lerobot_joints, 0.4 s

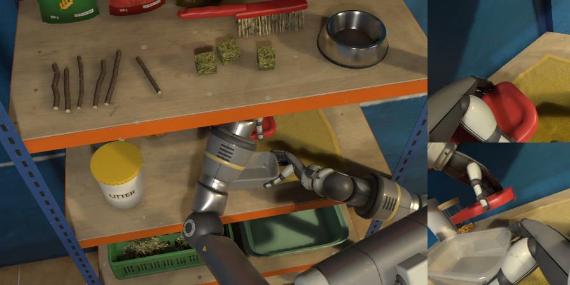R joints 73 24 -62 113 -163 48 -65, 639 123 55, 13 92 -38, 99 -13 4, 72, tips 13 -11 103, 18 74 106, 4 73 107, -10 66 103, -23 65 92. L joints 91 24 -36 87 47 -98 35, 743 122 124, -6 -15 -99, -100 8 5, 81, tips 14 11 103, 18 -96 100, 4 -94 103, -10 -93 101, -24 -90 84. Torso joints 178. Camera -90 350 1167, 60 -8 -79, -17 -98 -3
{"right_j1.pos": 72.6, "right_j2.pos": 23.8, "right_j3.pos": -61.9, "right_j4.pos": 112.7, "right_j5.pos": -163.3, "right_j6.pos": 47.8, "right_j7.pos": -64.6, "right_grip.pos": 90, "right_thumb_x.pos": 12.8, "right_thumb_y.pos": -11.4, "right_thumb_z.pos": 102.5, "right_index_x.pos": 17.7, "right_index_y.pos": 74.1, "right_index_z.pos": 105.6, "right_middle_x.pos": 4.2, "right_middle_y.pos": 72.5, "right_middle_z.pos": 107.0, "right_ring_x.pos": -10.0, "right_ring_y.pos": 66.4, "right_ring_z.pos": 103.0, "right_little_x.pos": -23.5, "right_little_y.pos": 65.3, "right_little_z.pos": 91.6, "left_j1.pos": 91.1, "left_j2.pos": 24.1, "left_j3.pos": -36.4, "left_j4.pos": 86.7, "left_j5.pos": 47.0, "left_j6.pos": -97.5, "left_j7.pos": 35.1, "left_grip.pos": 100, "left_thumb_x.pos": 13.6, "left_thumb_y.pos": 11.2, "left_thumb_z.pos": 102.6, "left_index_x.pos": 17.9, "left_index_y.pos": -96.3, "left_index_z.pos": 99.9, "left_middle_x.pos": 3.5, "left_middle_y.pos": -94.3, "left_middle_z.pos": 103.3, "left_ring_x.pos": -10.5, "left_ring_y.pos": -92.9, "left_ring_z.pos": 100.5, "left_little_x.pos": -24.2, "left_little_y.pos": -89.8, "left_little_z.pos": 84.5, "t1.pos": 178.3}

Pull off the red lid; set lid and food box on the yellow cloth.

{"right_j1.pos": 69.5, "right_j2.pos": 34.9, "right_j3.pos": -56.9, "right_j4.pos": 117.3, "right_j5.pos": -161.4, "right_j6.pos": 46.3, "right_j7.pos": -63.3, "right_grip.pos": 71, "right_thumb_x.pos": 10.1, "right_thumb_y.pos": 16.4, "right_thumb_z.pos": 105.5, "right_index_x.pos": 17.7, "right_index_y.pos": 57.3, "right_index_z.pos": 104.2, "right_middle_x.pos": 3.4, "right_middle_y.pos": 48.8, "right_middle_z.pos": 101.0, "right_ring_x.pos": -9.7, "right_ring_y.pos": 65.2, "right_ring_z.pos": 103.1, "right_little_x.pos": -23.6, "right_little_y.pos": 65.4, "right_little_z.pos": 91.6, "left_j1.pos": 95.2, "left_j2.pos": 11.6, "left_j3.pos": -41.3, "left_j4.pos": 71.7, "left_j5.pos": 41.0, "left_j6.pos": -90.6, "left_j7.pos": 35.5, "left_grip.pos": 98, "left_thumb_x.pos": 10.9, "left_thumb_y.pos": -23.9, "left_thumb_z.pos": 104.6, "left_index_x.pos": 18.4, "left_index_y.pos": -81.2, "left_index_z.pos": 104.8, "left_middle_x.pos": 4.3, "left_middle_y.pos": -81.2, "left_middle_z.pos": 105.4, "left_ring_x.pos": -10.4, "left_ring_y.pos": -86.0, "left_ring_z.pos": 102.5, "left_little_x.pos": -24.1, "left_little_y.pos": -85.1, "left_little_z.pos": 87.3, "t1.pos": 178.4}
